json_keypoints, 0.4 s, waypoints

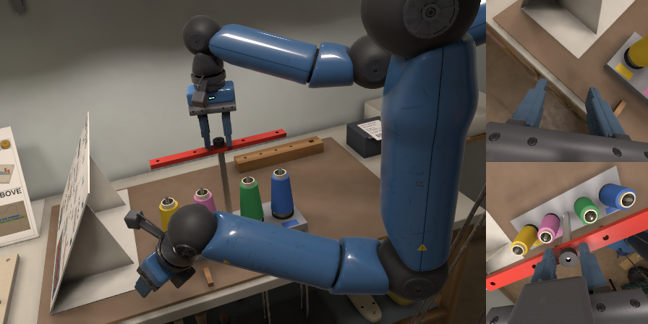R 529 241 273, 0 0 -100, -50 -86 0, 35. L 398 477 118, 58 20 -79, 32 -95 0, 54. Base. Camera -212 606 694, 75 -43 -51, -54 -83 -10
{"right": {"points": [528.7, 241.5, 392.9, 542.4, 264.9, 272.8, 514.9, 217.6, 272.9]}, "left": {"points": [327.8, 453.0, 212.7, 409.5, 441.4, 118.0, 386.0, 511.8, 118.2]}, "base": [0.0, 0.0, 0.000]}

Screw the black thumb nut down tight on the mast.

{"right": {"points": [527.8, 241.5, 392.9, 518.2, 266.9, 272.8, 537.7, 215.8, 272.9]}, "left": {"points": [328.0, 453.0, 212.8, 409.7, 441.4, 118.1, 386.2, 511.8, 118.3]}, "base": [0.0, 0.2, 0.000]}
